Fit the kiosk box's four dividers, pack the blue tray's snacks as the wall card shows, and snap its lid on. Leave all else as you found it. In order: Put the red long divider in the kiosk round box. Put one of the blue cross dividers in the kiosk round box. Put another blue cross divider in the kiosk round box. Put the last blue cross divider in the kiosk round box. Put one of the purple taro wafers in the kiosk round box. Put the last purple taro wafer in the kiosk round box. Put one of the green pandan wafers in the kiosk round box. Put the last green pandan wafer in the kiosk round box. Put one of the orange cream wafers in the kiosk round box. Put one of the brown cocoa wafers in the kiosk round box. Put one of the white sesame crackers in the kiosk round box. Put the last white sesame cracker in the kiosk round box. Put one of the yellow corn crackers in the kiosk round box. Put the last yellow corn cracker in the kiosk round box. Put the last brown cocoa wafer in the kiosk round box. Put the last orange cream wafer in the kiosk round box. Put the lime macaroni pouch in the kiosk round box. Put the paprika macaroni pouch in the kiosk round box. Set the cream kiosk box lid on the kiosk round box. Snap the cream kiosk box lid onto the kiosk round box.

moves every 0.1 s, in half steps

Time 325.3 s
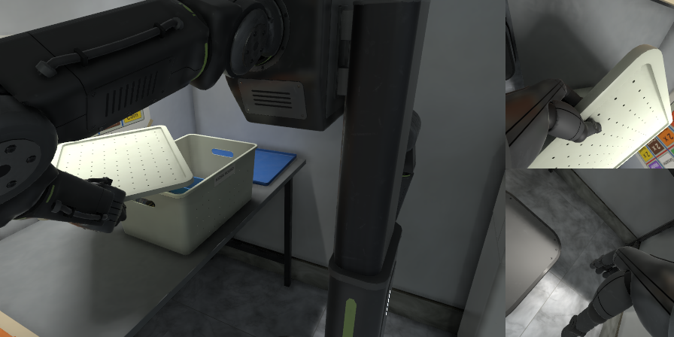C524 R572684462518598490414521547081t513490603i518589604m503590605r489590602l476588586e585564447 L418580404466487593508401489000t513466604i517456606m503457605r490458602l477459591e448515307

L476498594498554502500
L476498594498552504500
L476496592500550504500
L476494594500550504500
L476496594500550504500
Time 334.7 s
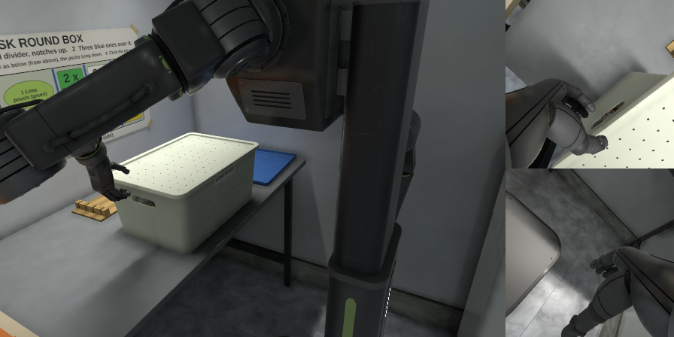C524 R572684462518598490414521547081t513490603i518589604m503590605r489590602l476588586e585564447 L416588441541550576524414544034t513484605i518438605m503438605r489437602l477436592e425535346

L545398583494502502500t500495500i500505500m500505500r500505500l500505500e458448571
L555414605492502502500t500496500i500504500m500505500r500505500l500505500e452434597
L559436617492500502500t500496500i500504500m500505500r500505500l500505500e457436615
L564454622492500504500t500496500i500504500m500505500r500505500l500505500e466436630
L564480624492500504500t500495500i500504500m500505500r500505500l500505500e483456639
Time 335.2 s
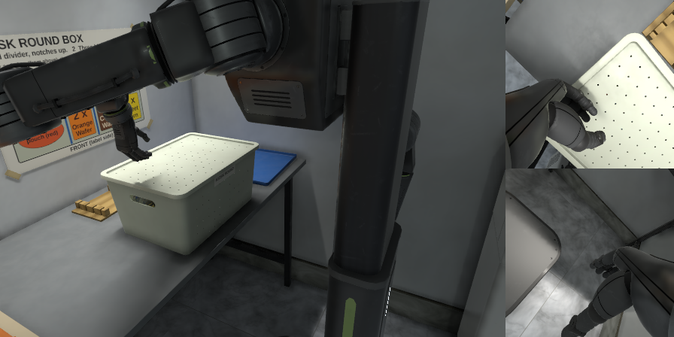C524 R572684462518598490414521547081t513490603i518589604m503590605r489590602l476588586e585564447 L427573462540555573526416548021t513478605i518444605m503445605r489444602l477443592e417524364

L566504624492500504500t500495500i500504500m500505500r500505500l500505500
L564532620492500504500t500495500i500505500m500505500r500505500l500506500
L561554616492500504500t500495500i500505500m500505500r500505500l500505500
L559570613492500504500t500495500i500505500m500505500r500505500l500506500
L557574605494500506500t500495500i500505500m500505500r500505500l500506500
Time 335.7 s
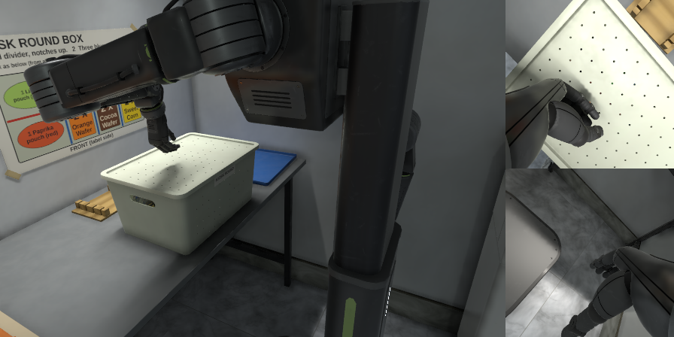C524 R572684462518598490414521547081t513490603i518589604m503590605r489590602l476588586e585564447 L439581486539560570528420553006t513471605i518451605m503452605r489452602l477452592e420524392

L543556573t500495500i500505500m500505500r500505500l500506500
L525532541498498504500t500495500i500505500m500505500r500505500
Lt500495500i500505500
L502502500t500495498i499503499
L500500496500500500500t501483493i499509496m501505498
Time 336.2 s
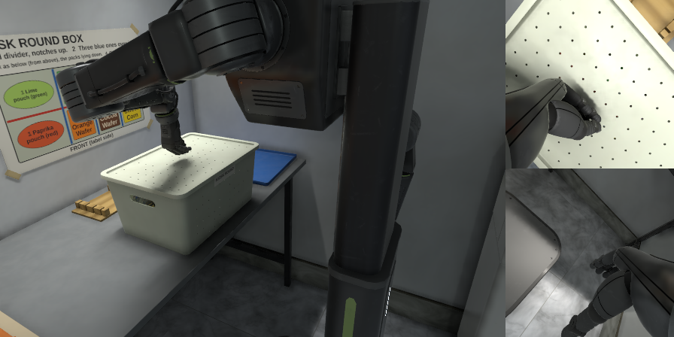C524 R572684462518598490414521547081t513490603i518589604m503590605r489590602l476588586e585564447 L443587493538562569530421554000t513465604i518457606m503458605r489458602l477457592e426527403

Lt504471485i498516492m501508496
Lt503479490i499513495m501506497
L502498498t502490496i499508497m500503498
L502498498t501501500i498503499m500500499
Lt500502501i497499501m500501500
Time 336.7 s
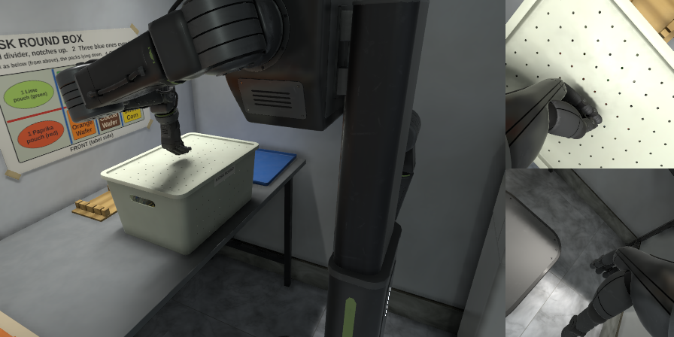C524 R572684462518598490414521547081t513490603i518589604m503590605r489590602l476588586e585564447 L443587493538562569530421554000t512460603i519458605m503458605r489458602l477457592e426527403

Lt500502500
Lm500501500
Li500502499
hold
Li500501500
Lt500501500
hold
L502508496
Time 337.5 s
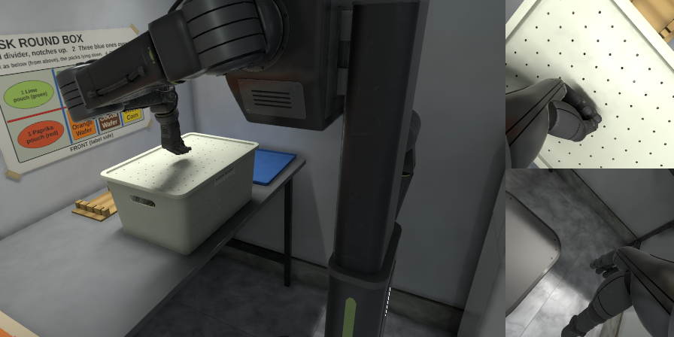C524 R572684462518598490414521547081t513490603i518589604m503590605r489590602l476588586e585564447 L443587493538562569530421554000t511461602i519457606m503459605r489458602l477457592e426527403

L502526496
L502540498i500501500
L502542498
L500536498
L500526498m500499500
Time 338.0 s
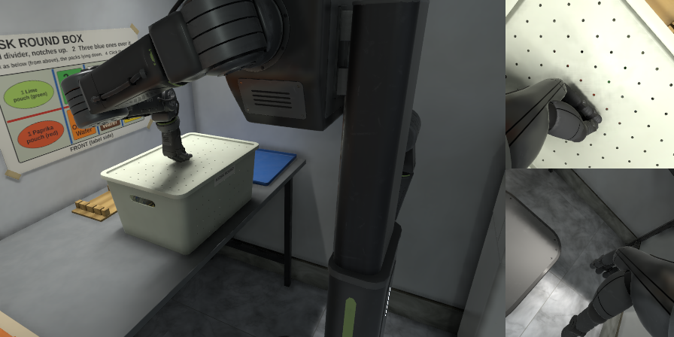C524 R572684462518598490414521547081t513490603i518589604m503590605r489590602l476588586e585564447 L443593493538562569530421554000t511461602i519458606m503459605r489458602l477457592e427531404

L502520498
L502520498
L502520500t500500499m499496502
hold
Lt500500499i501499500
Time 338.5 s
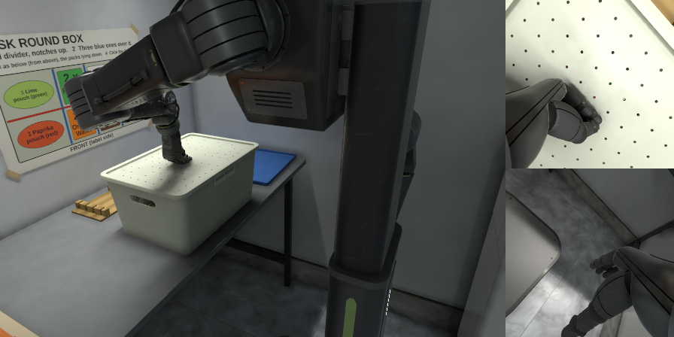C524 R573684462518598490414521547081t513490603i518589604m503590605r489590602l476588586e585564447 L443595493538562568530422555000t512464602i519459605m503464603r490460602l477457592e428531404

hold
L504504502
L504486502m498493503
L504466502t500499499i501497501
L504448500
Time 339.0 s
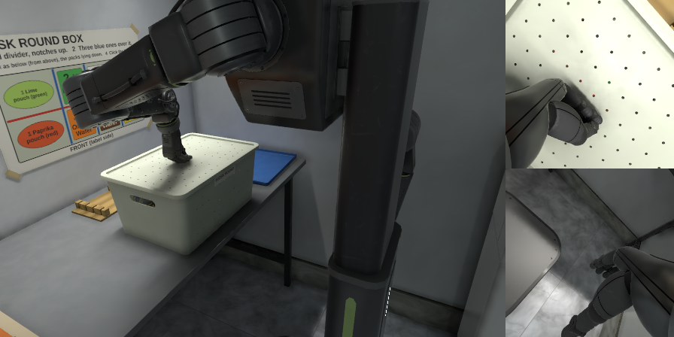C524 R572684462518598490414521547081t513490603i518589604m503590605r489590602l476588586e585564447 L443593493538563568530422555000t511464602i520459605m502459606r489458602l477457592e428531404

L502446498
L502460498
Lm501500499
Lt503487495i499505498m501504498
L500498498t505475486i498513493m502508495
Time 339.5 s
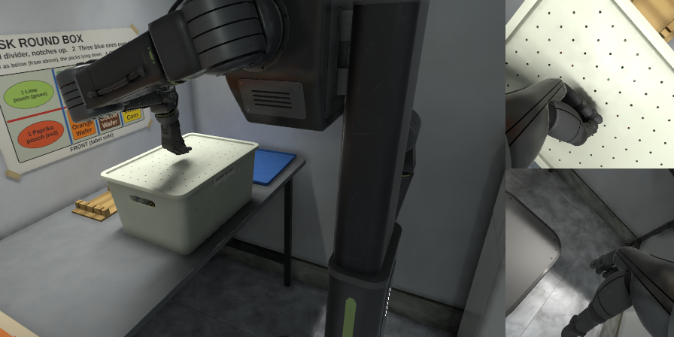C524 R572684462518598490414521547081t513490603i518589604m503590605r489590602l476588586e586564447 L443587493538562569530422554000t511461601i520460605m502458605r489458602l477457592e426527403

Lt505473484i498514492m501509495
L502496496t505481488i501509495m501507496r500499500l500499500
L515478485t504497498i505496502m501498500r499493502l498490502
L528456472t501528505i504470505m500476503r498470504l497472501
L540440461t498558506i502452502m499457503r498459501l499461495e474456476
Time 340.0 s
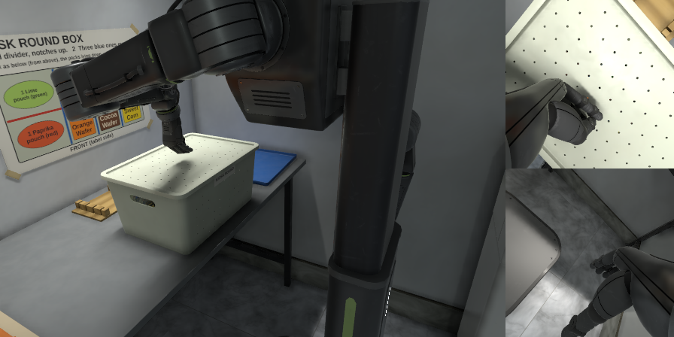C524 R572684462518598490414521547081t513490603i518589604m503590605r489590602l476588586e585564447 L445583491538562569530421554009t511467602i522446608m501446608r488441606l474438594e425526402

L545432455t498553503i500456498m501458500r500464498l501468493e472444474
L547430453t501532498i499473495r502479496l503485495e472434476
L547430453t502513497i497489497m502488497r502490497l502492496e474430476
L547430453e479436477
L547430453i498500500e483428483
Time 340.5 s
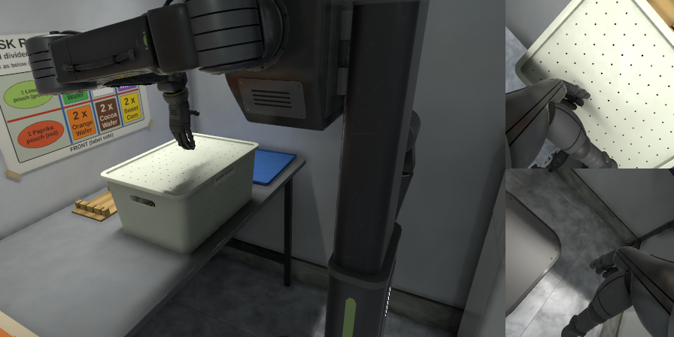C524 R572684462518598490414521547081t513490603i518589604m503590605r489590602l476588586e585564447 L454570482537562569530421554080t512512602i520410604m503411605r489410602l477413586e420514397

L549430453t501500500e487422487
L545434455i499501500
L534452466
Li499500500
L507488492t500499501i499500500m501500500
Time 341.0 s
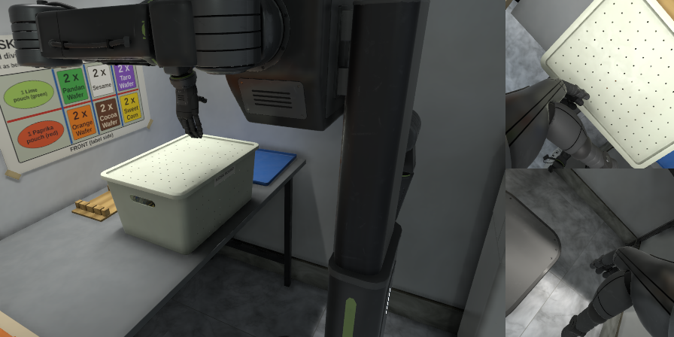C524 R572684462518598490414521547081t513490603i518589604m503590605r489590602l476588586e585564447 L461560476537562569530421554080t513511602i518410604m503410605r489410602l477412586e418503394

hold
hold
hold
hold
hold
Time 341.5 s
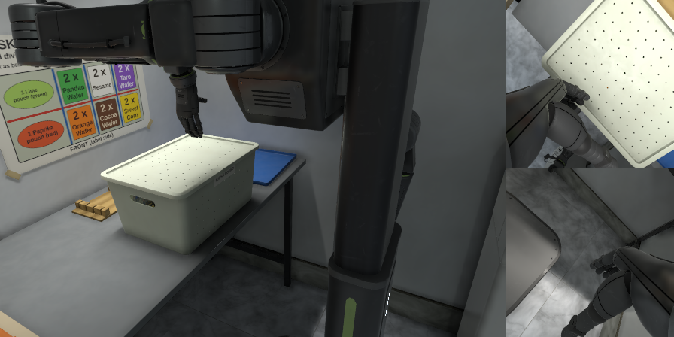C524 R572684462518598490414521547081t513490603i518589604m503590605r489590602l476588586e585564447 L461559476538562569530421554080t513510603i518411604m504410605r489410602l477412586e418503394

hold
hold
hold
hold
hold
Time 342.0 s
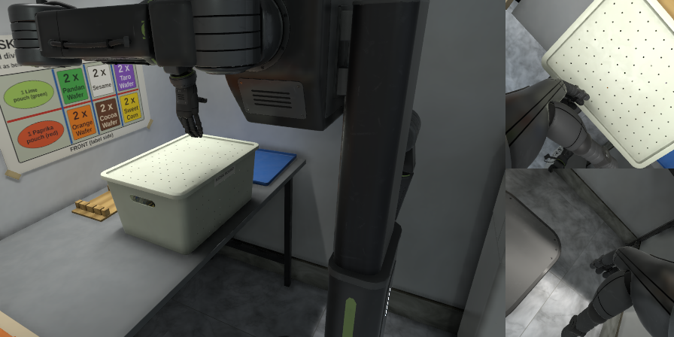C524 R572684462518598490414521547081t513490603i518589604m503590605r489590602l476588586e585564447 L461560476538562569530421554080t513510603i518411604m504410605r489410602l477412586e418503394

done
